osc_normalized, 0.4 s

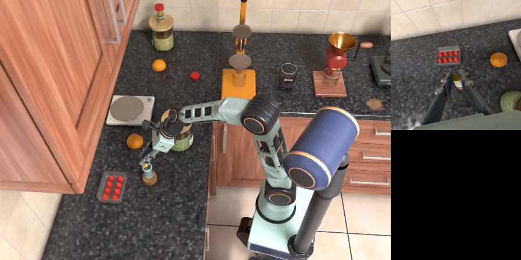R 560 -28 167, 53 21 -82, 37 -93 -1, 22. Base. Camera 66 735 1445, 21 -58 -78, -96 -29 -4

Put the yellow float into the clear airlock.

[-0.025, -0.027, -0.113, -0.014, -0.003, 0.000, 0.73, 0.000, 0.000, 0.000]
